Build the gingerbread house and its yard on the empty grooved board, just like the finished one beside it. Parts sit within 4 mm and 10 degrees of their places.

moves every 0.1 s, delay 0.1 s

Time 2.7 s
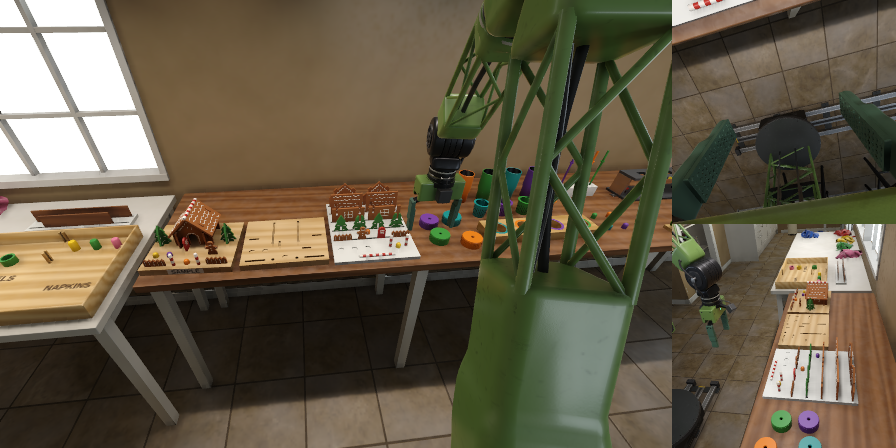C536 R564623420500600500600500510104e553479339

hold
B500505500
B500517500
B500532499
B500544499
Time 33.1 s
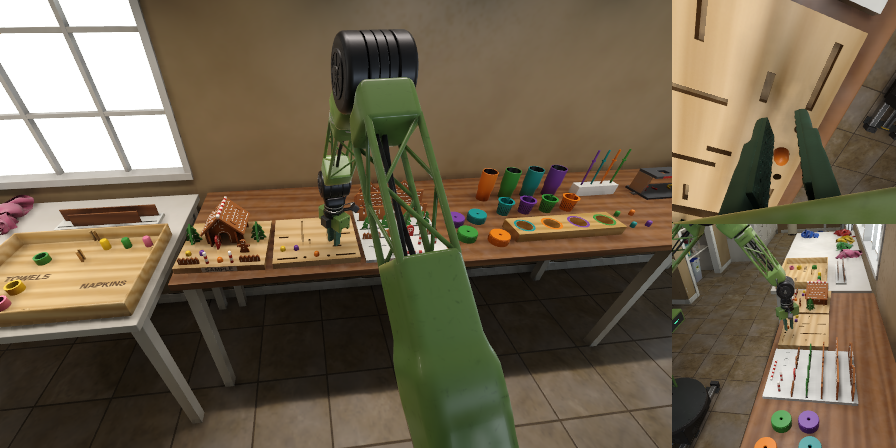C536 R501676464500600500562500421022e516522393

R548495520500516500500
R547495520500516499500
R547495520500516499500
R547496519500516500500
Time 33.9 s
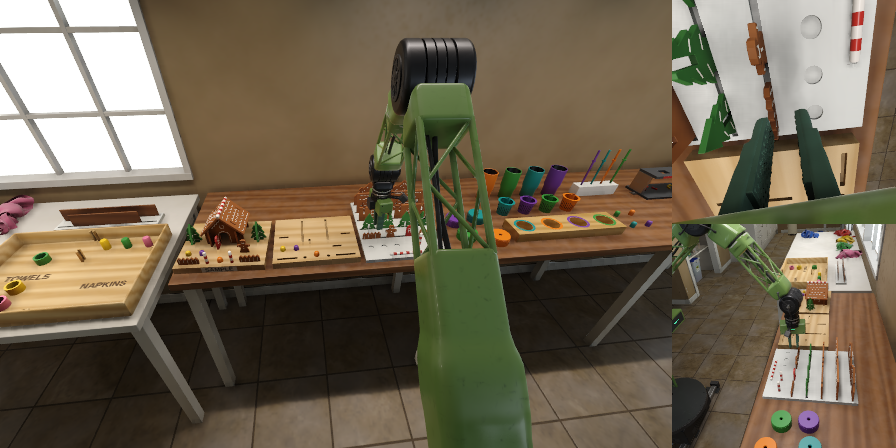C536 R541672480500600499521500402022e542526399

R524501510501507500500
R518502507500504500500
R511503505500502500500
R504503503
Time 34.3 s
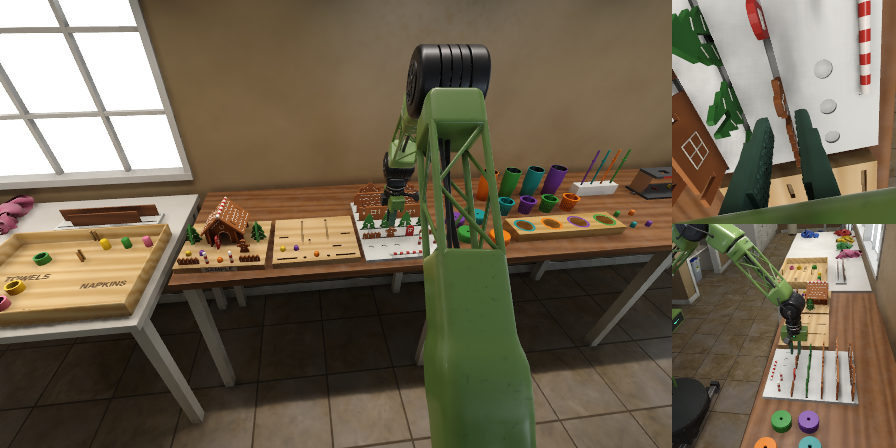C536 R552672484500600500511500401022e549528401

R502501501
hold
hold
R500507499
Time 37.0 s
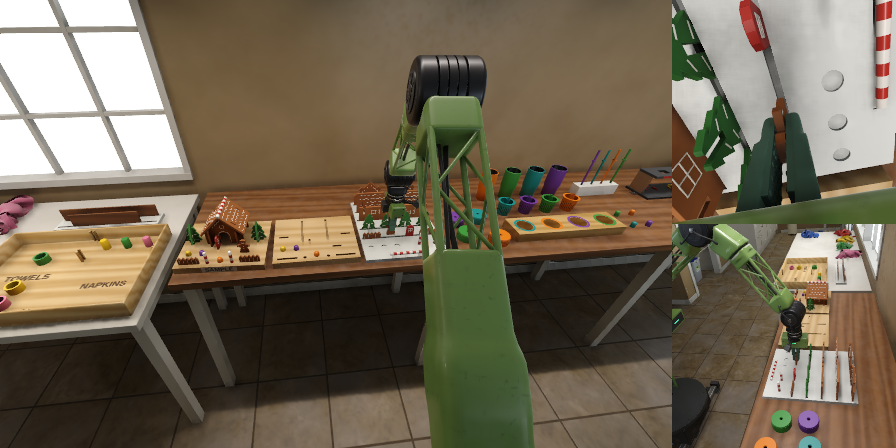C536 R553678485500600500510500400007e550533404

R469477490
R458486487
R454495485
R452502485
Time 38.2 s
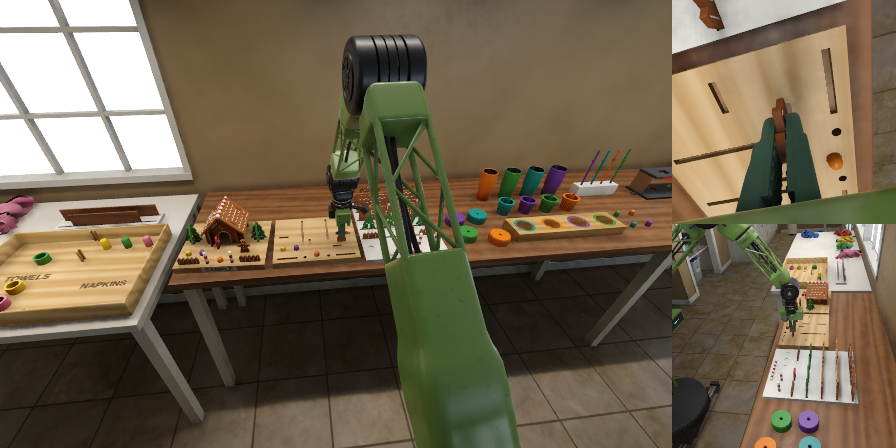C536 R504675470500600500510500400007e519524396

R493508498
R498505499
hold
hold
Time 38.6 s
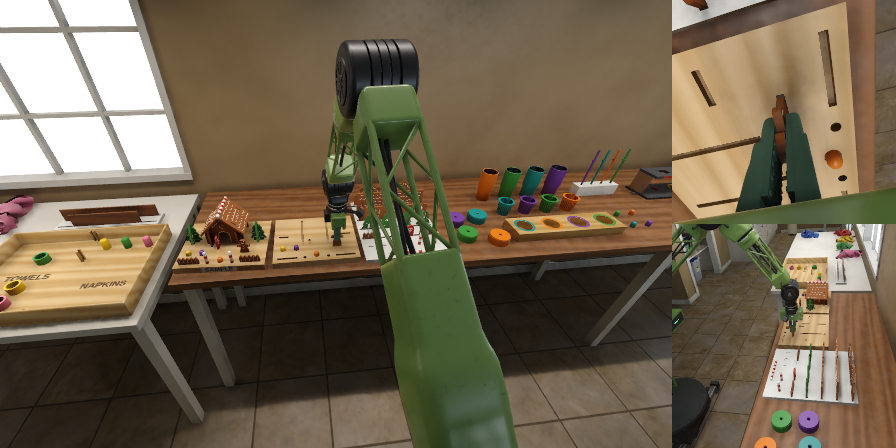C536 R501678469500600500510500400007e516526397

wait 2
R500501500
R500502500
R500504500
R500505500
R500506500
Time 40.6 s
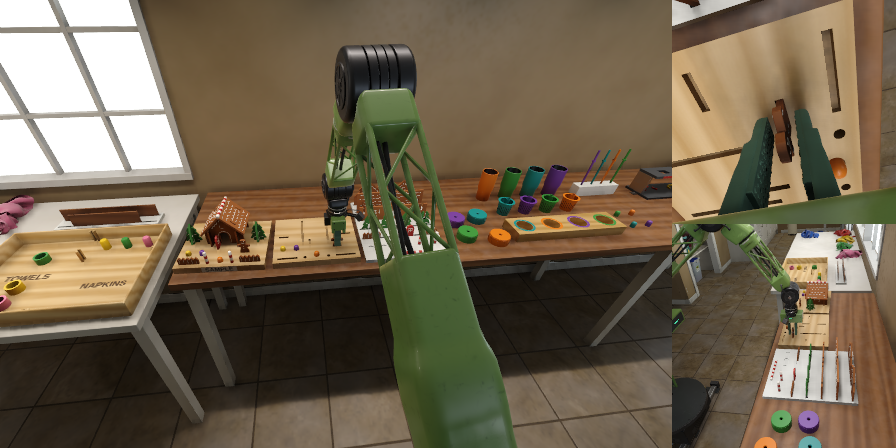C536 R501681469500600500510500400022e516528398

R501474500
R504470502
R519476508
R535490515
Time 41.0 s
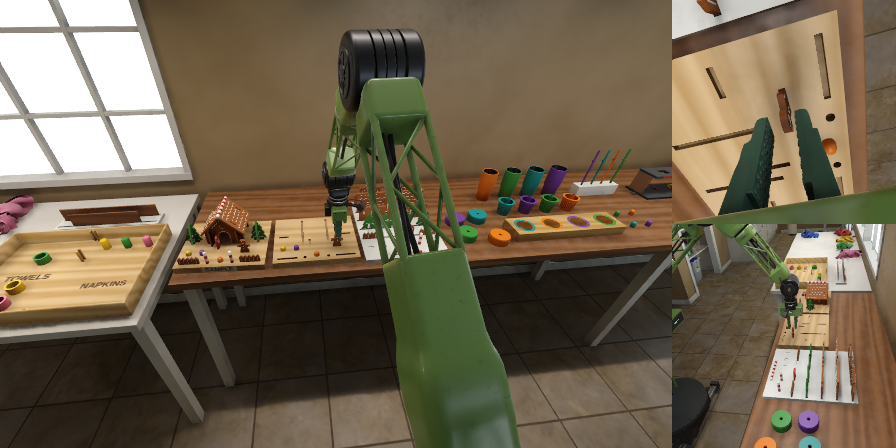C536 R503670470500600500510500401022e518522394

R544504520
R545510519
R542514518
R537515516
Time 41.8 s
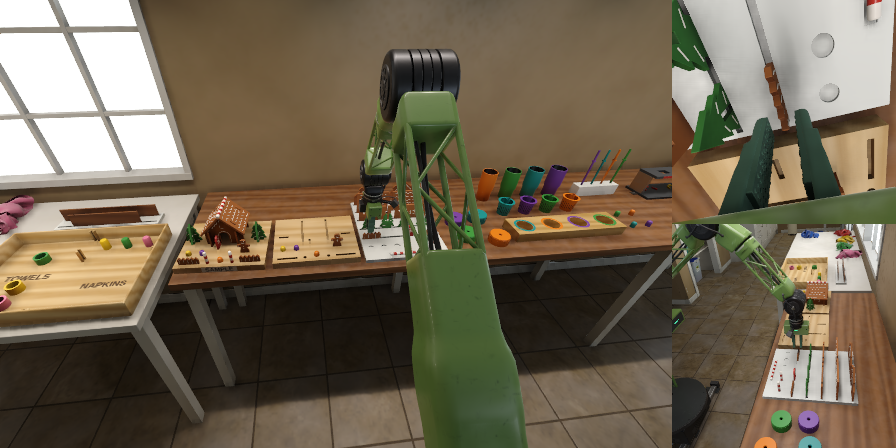C536 R533678482500600500510500400022e537530402

hold
R501502501
hold
hold
R500506500
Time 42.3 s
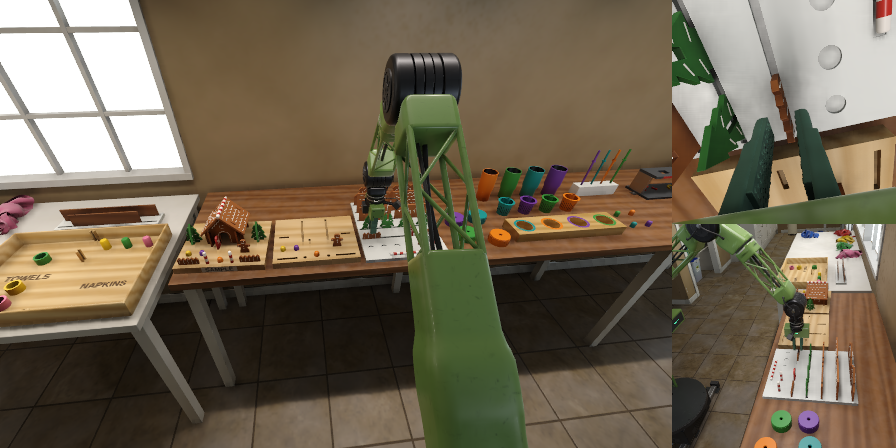C536 R535679483500600500510500400022e538532404

R500511500
R500516500
R500516500
R500514500
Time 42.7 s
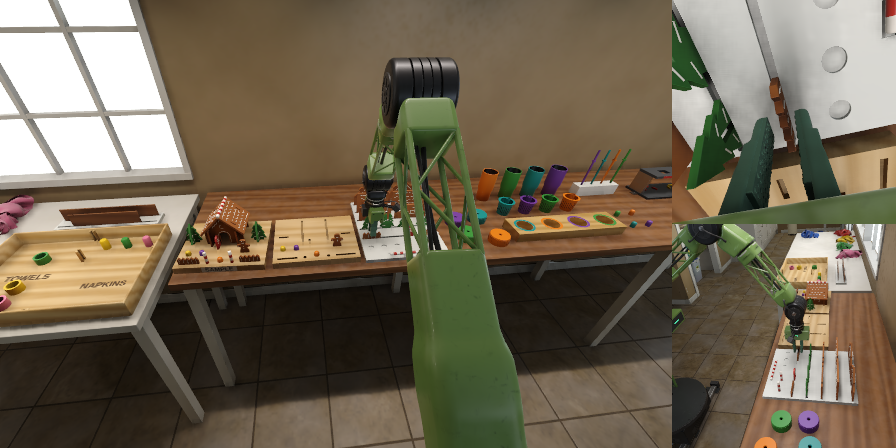C536 R535683483500600500510500400022e538534406

R500510500
R500505499
R500502500
hold
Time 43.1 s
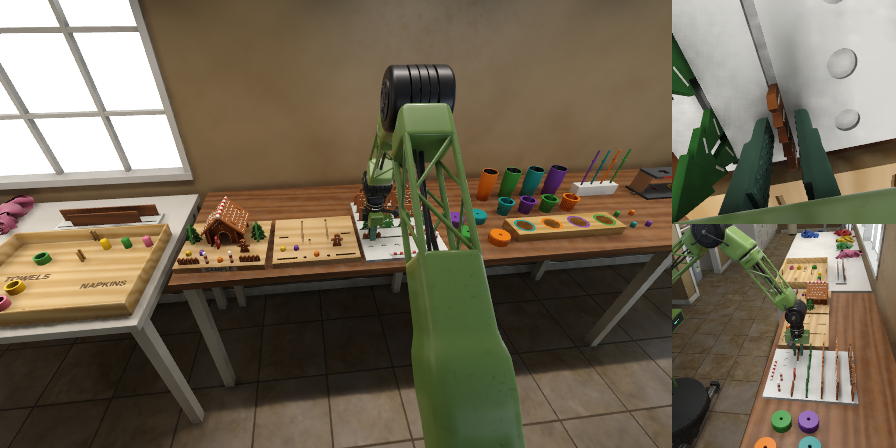C536 R535688483500600500510500400022e538537408

R500500500500500500478
hold
hold
hold
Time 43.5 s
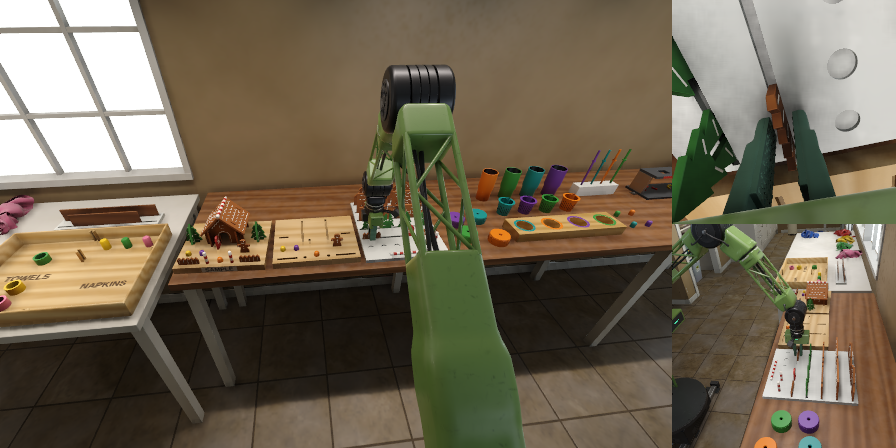C536 R535688483500600500510500400012e538537408

hold
hold
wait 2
R500493500
R499485500
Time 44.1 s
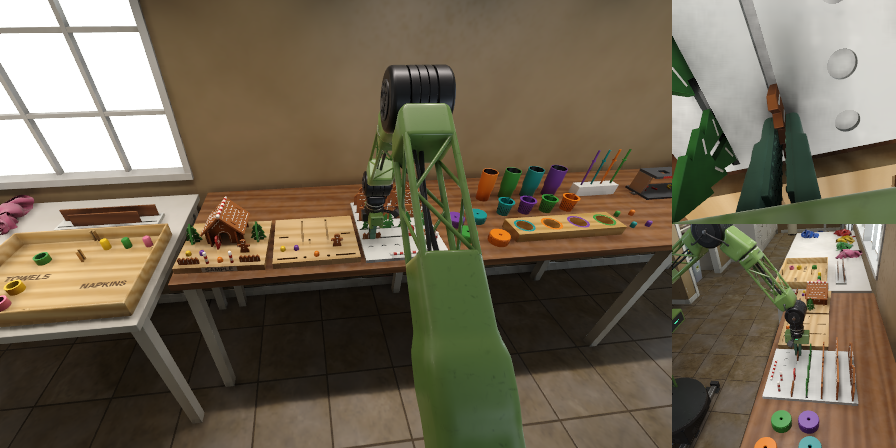C536 R535688483500600500510500400006e538537408

R497475499
R494470498
R485465494
R475465489
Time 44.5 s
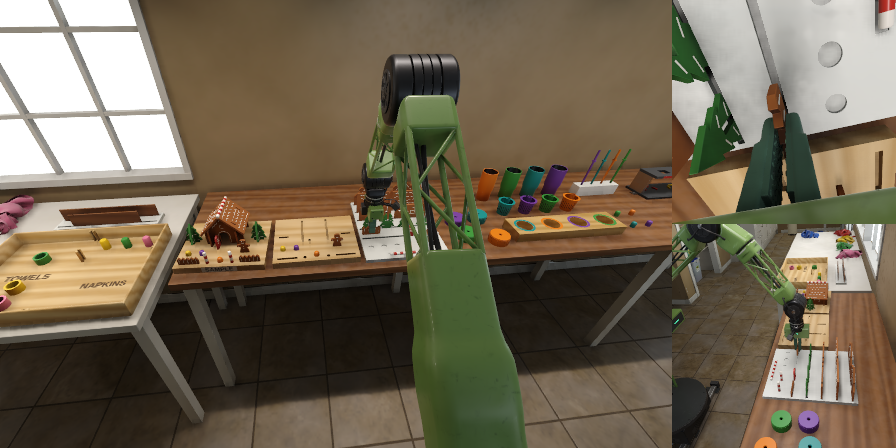C536 R534678483500600500510500400006e537531403

R464471485
R457480482
R453489481
R452494480
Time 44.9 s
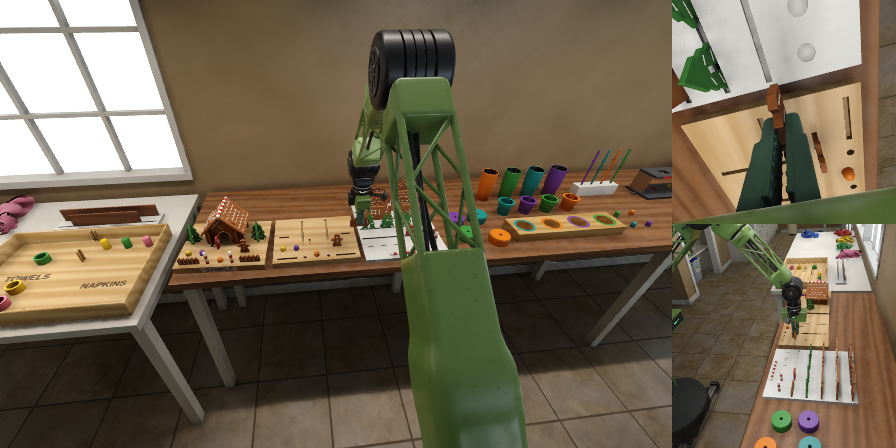C536 R519666477500600500510500400006e529522395

R451498480
R451500480
R451501480
R452501480
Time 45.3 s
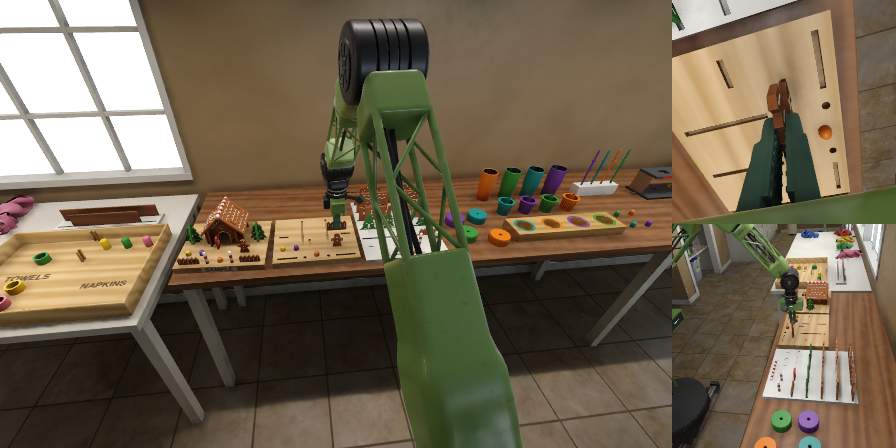C536 R498665468500600500510500400006e516518390

R452503480
R452505480
R453508481
R455512482
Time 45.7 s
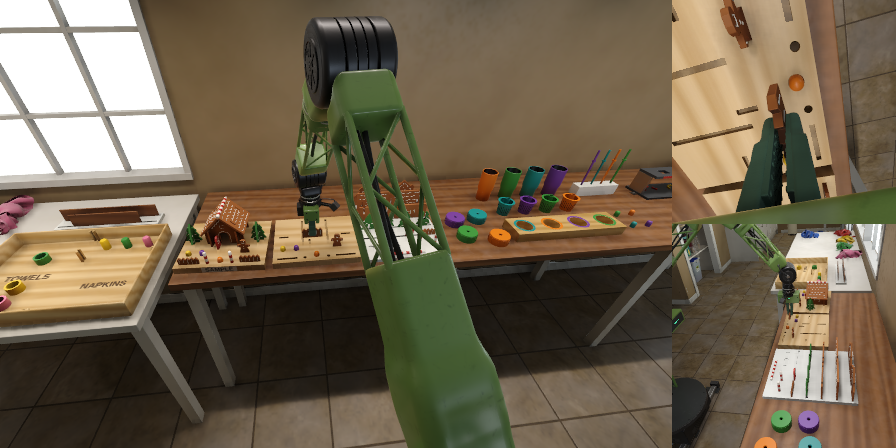C536 R477666460500600500510500400006e503518386

R462517484
R470522487
R480523492
R488522496
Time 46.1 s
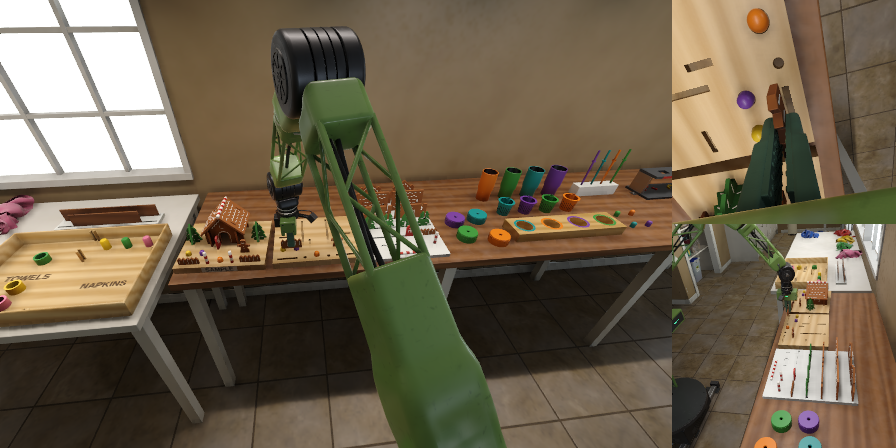C536 R461673453500600500510500400006e491522385

R495518498
R498514499
R500507499
R500502500
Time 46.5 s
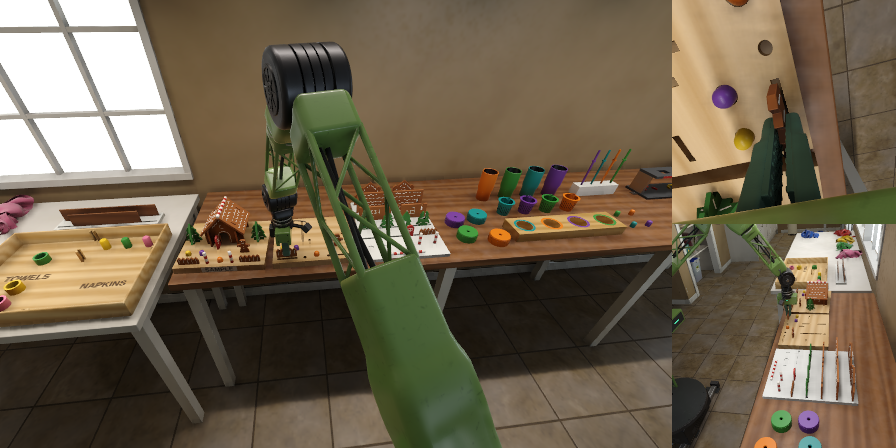C536 R457681452500600500510500400006e487526387

hold
R500500500
hold
R500501500
R500502500
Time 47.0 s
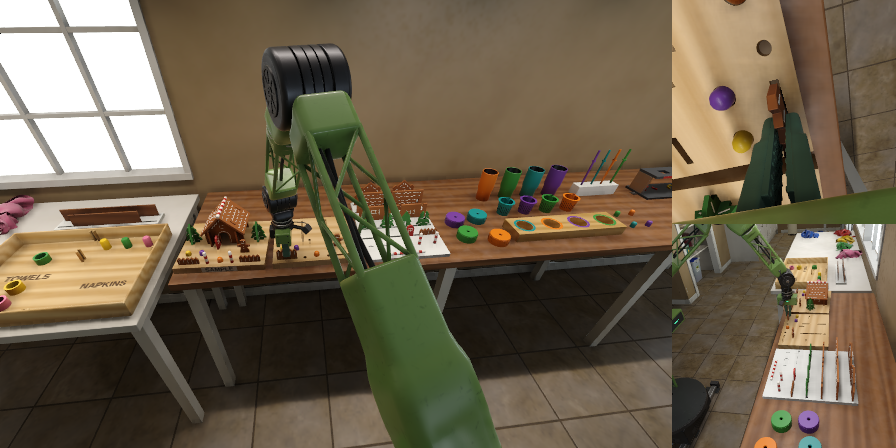C536 R457682452500600500510500400006e487527388

R500504500
R500505499
R500506500
R500506500
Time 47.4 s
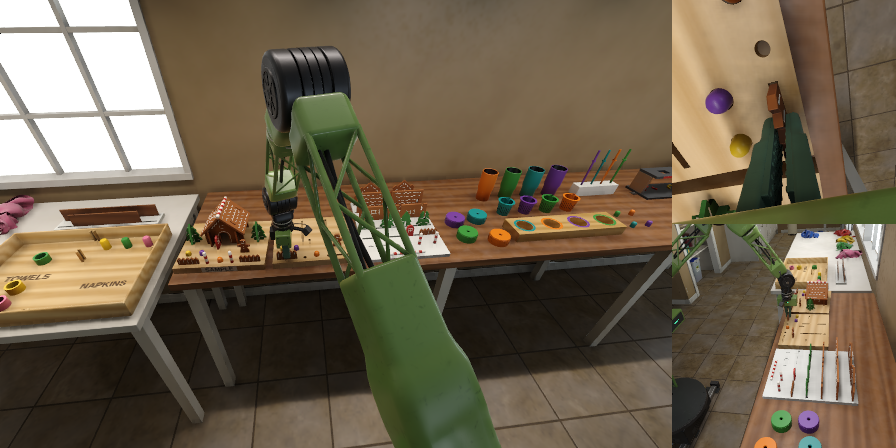C536 R457683452500600500510500400006e487528388

R500505500
hold
hold
R500500500500500500516
hold
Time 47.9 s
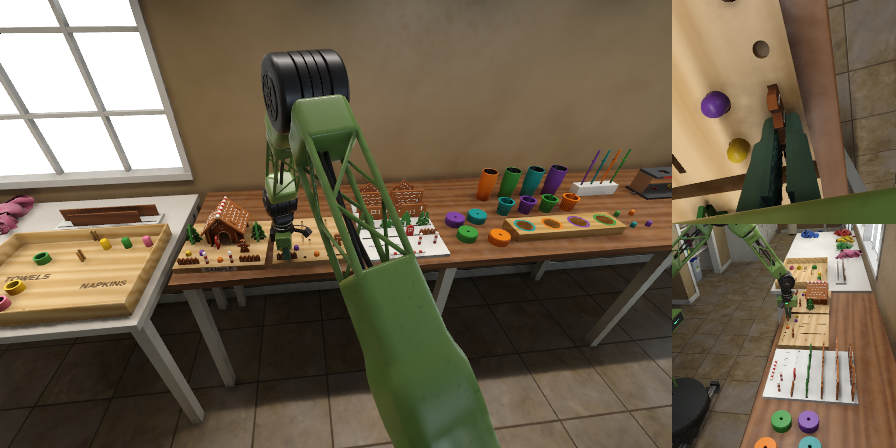C536 R457685452500600500510500400006e486529389

hold
hold
hold
hold
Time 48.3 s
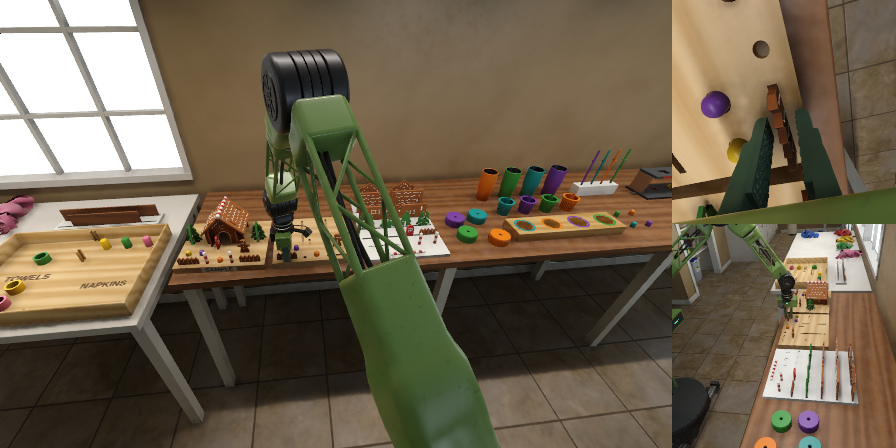C536 R457685452500600500510500400022e486529389

R500492500
R501483500
R505474501
R512471504
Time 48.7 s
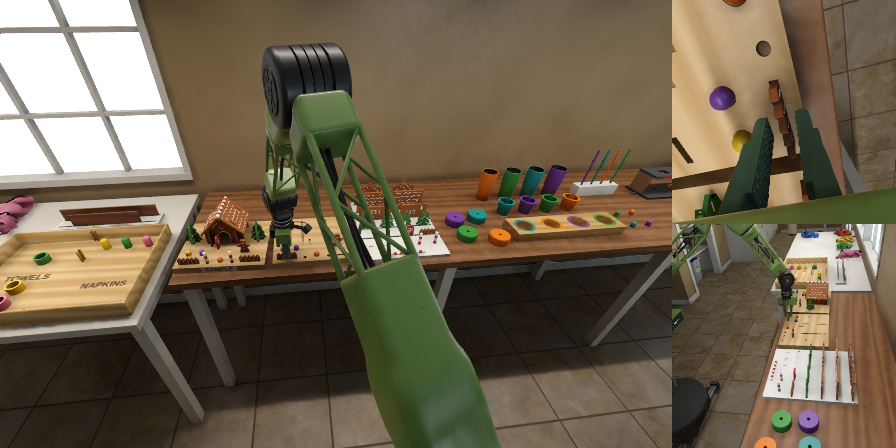C536 R458680452500600500510500401022e487526388

R527472508
R542479512
R551488515
R553493515
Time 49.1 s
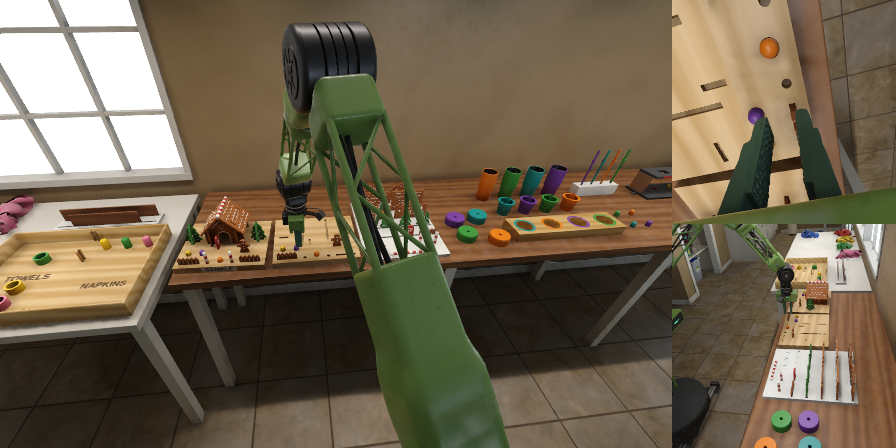C536 R471670456500600500510500401022e496519385

R554497515
R554499516
R554500516
R554501516
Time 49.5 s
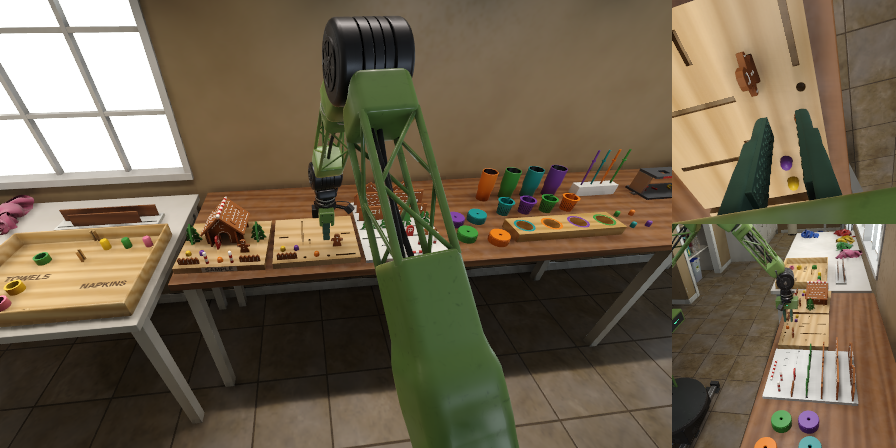C536 R495668462500600500510500401022e511518388

R554500515
R554501515
R554501515
R554501516
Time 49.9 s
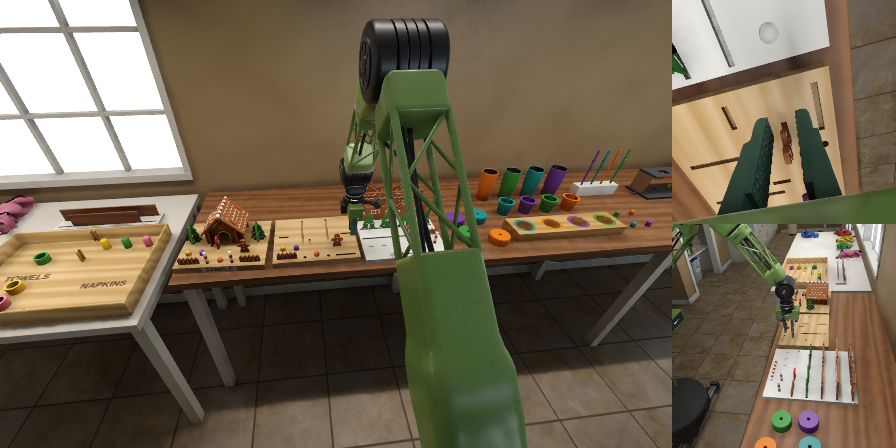C536 R518669468500600500510500401022e526518392

R554500516
R554500515
R554501515
R554500516
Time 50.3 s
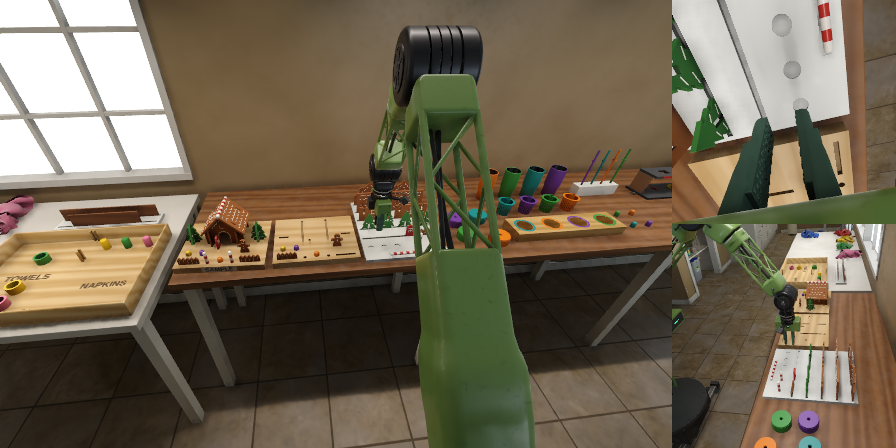C536 R541669475500600500510500401022e541521395

R554500516
R554501516
R554503515
R553505515
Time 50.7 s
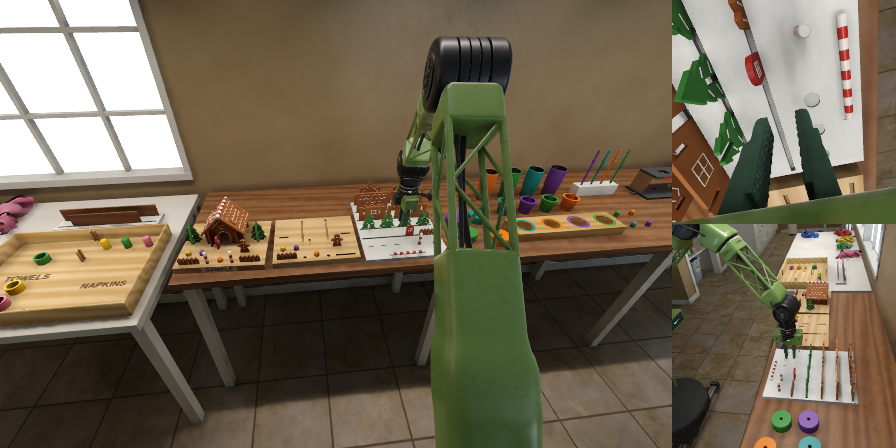C536 R565669481500600500510500401022e555525398

R549507514
R543511512
R534514510
R525516507
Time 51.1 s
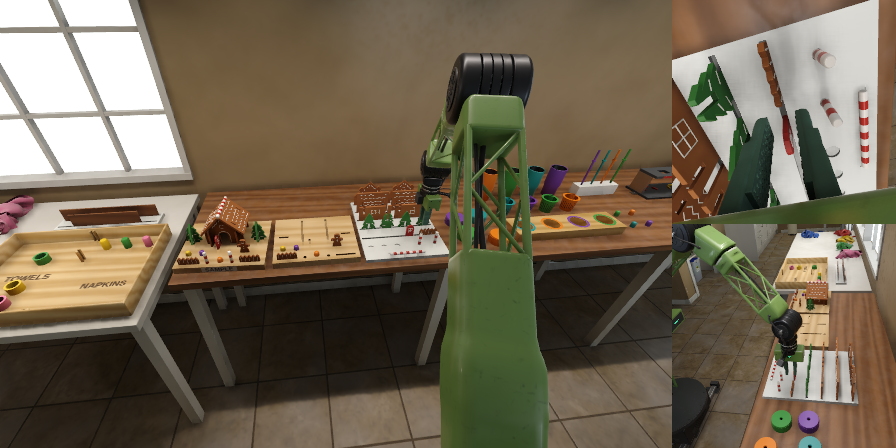C536 R585673487500600500510500401022e568532402

R514516505
R507513501
R503508500
hold
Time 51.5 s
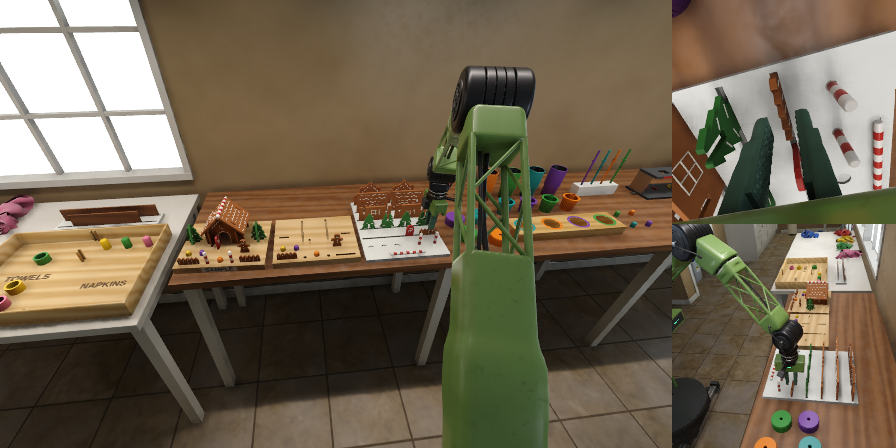C536 R591679488500600500510500401022e573537405

hold
hold
R499506501
R499511501
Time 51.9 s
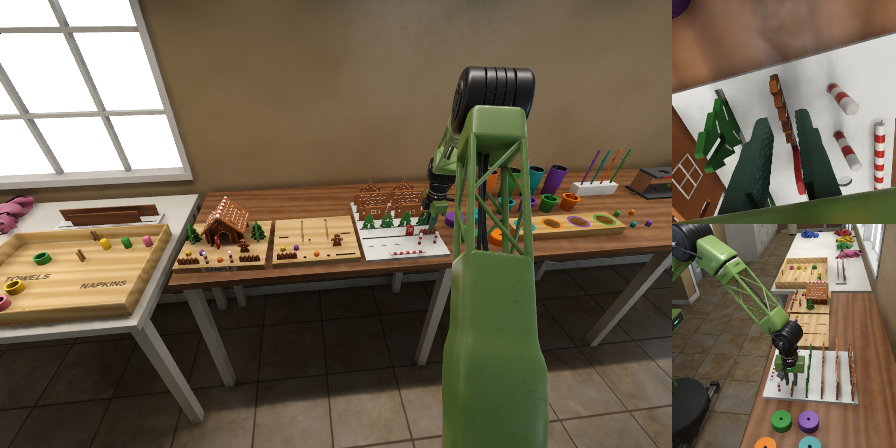C536 R591679489500600500510500400022e573538405

R500516501
R500516500
R500515500
R500511500
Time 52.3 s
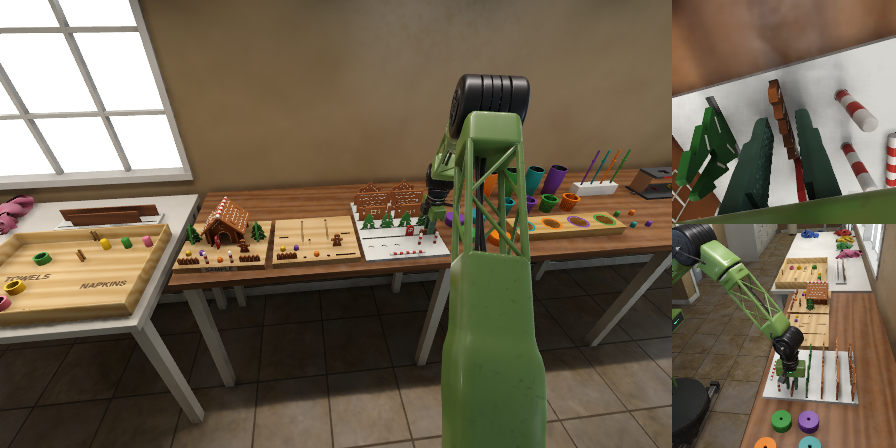C536 R591686489500600500510500400022e574541407

hold
R500501500
R500500500500500500478
hold
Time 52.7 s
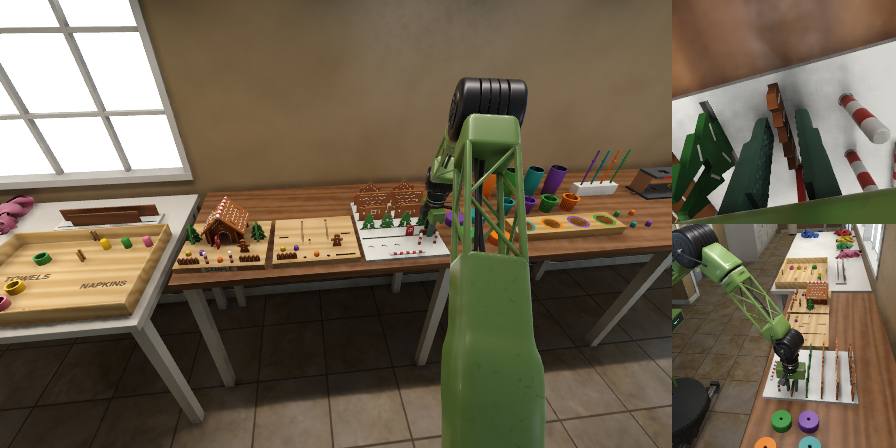C536 R591688489500600500510500400022e574543409

hold
hold
hold
hold
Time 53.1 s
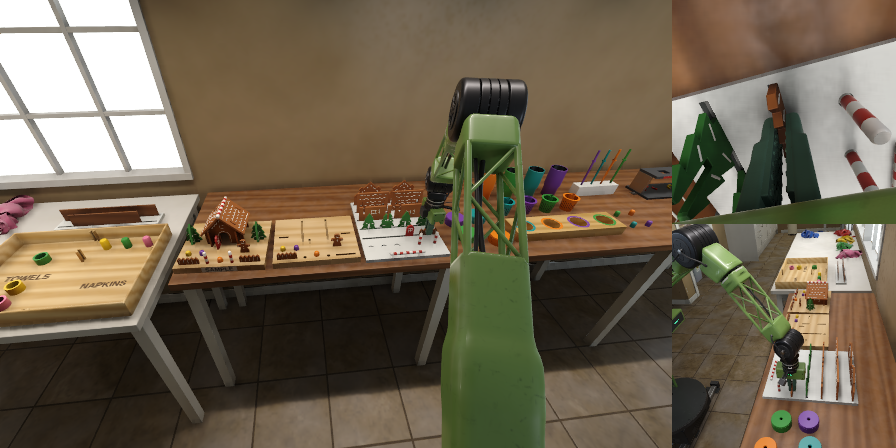C536 R591688489500600500510500400006e574543409

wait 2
R500492500
R499483500
R497472498
R492467497
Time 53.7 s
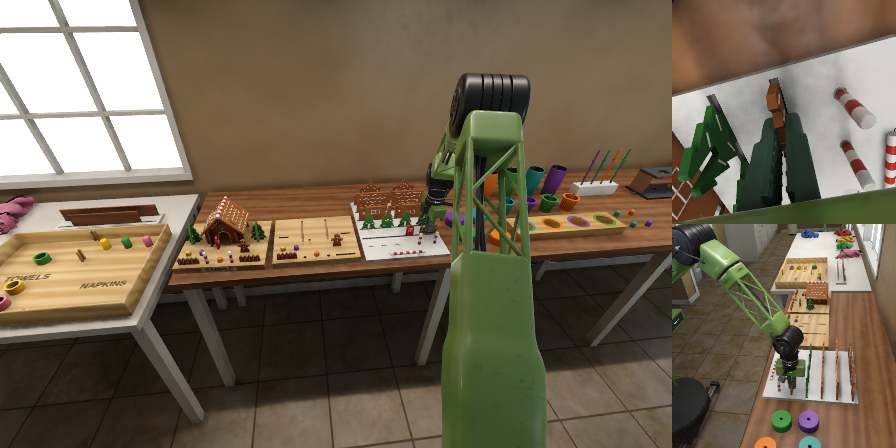C536 R591683489500600500510500400006e574541407

R479466491
R465469486
R455480483
R450491480
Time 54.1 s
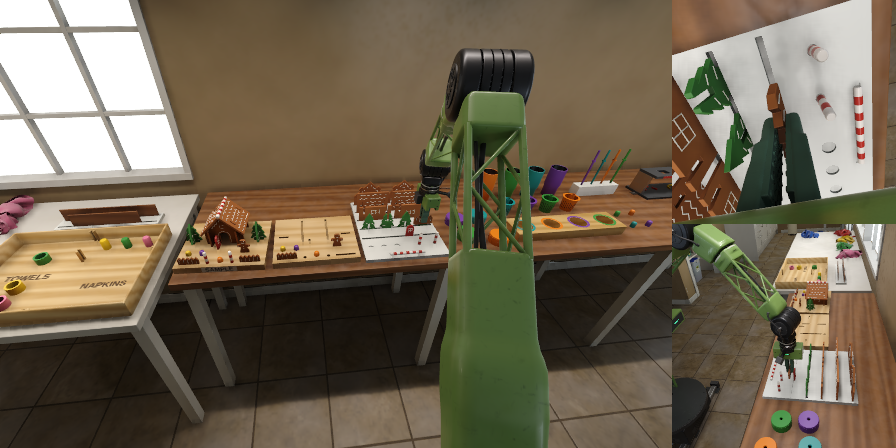C536 R580669485500600501510501401006e567530401

R448501479499500500500
R448504479
R448507479
R448509479
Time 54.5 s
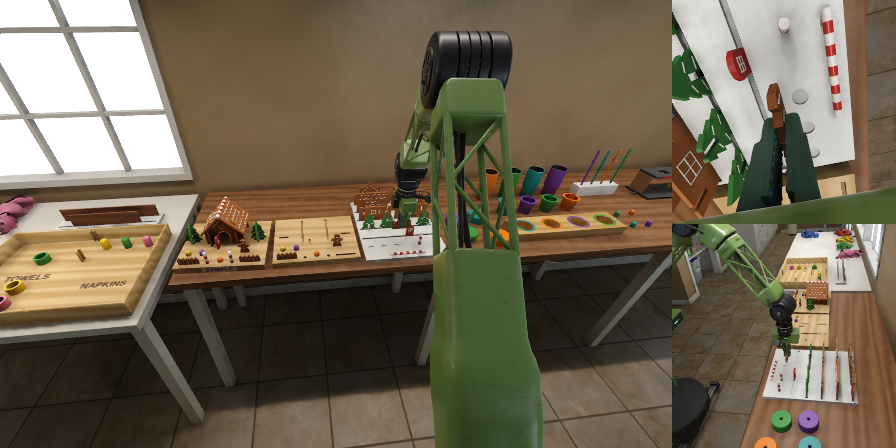C536 R557670476501600500510500400006e554523397

R448509479
R449509480
R449509480
R450509480
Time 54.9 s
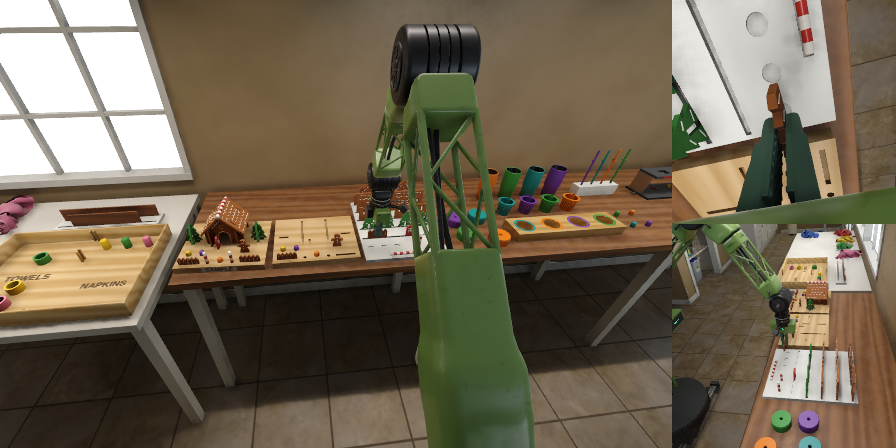C536 R535674467501600500510500400006e540520395

R454509481
R459509483
R466509486
R473509490
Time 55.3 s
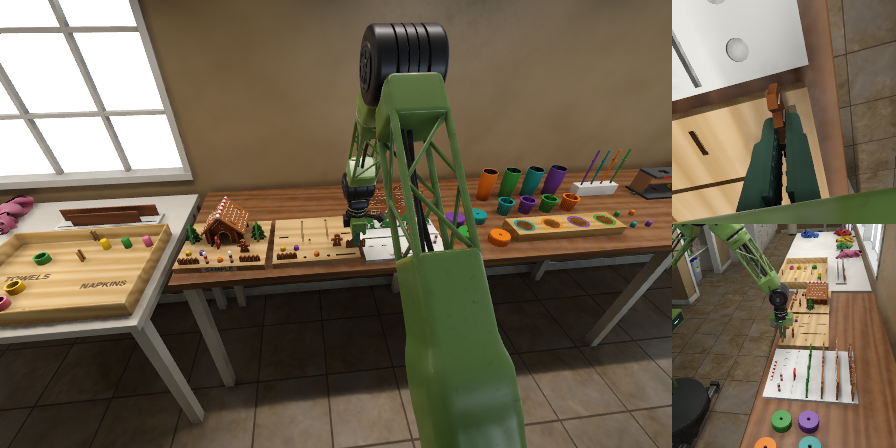C536 R516678459501600500510500401006e526520393

R483509494
R491509496
R497505498
hold
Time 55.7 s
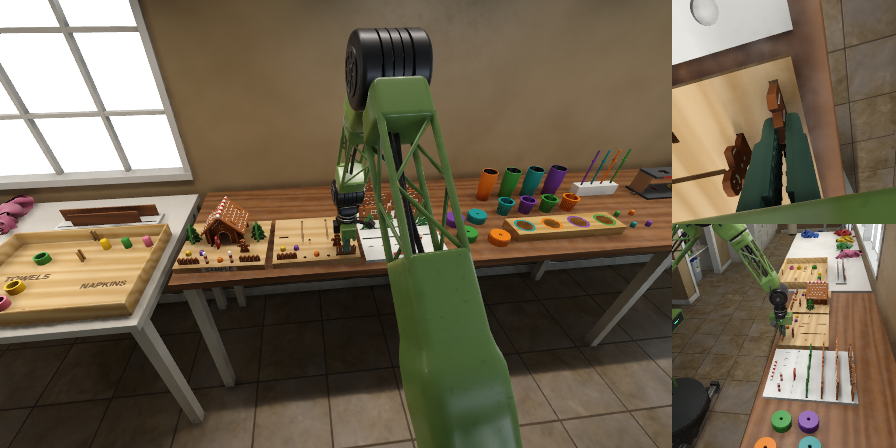C536 R509681457500600500510500401006e520522394

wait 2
R500501501
R500502501
R500504501
R500505500
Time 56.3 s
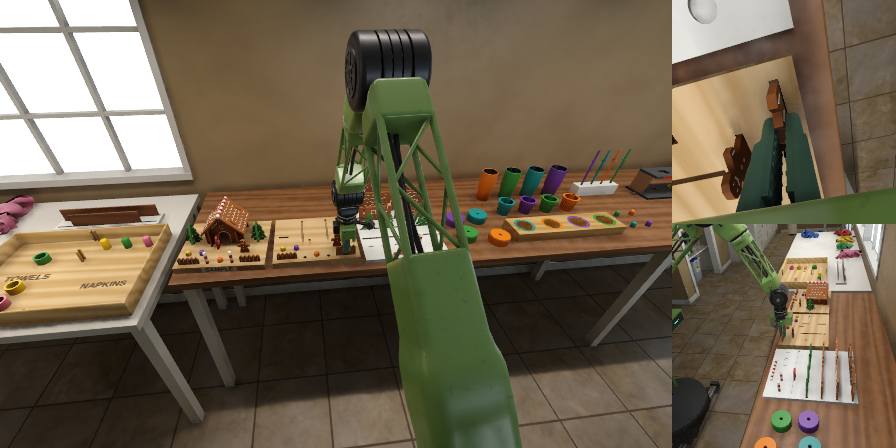C536 R509682457500600500510500400006e520522394

R500506500
R500506500
R500505500
R500503500
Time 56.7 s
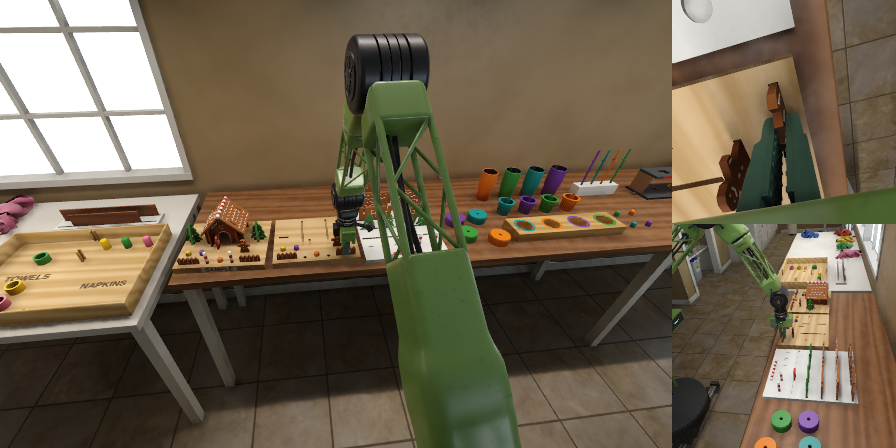C536 R509684457500600500510500400006e520524396

hold
hold
R500500500500500500516
hold
hold
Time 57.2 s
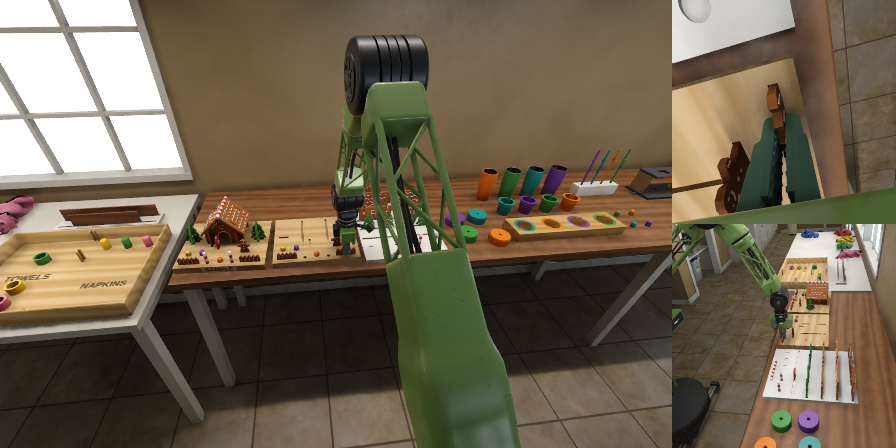C536 R509685457500600500510500400007e520524396

hold
hold
hold
hold
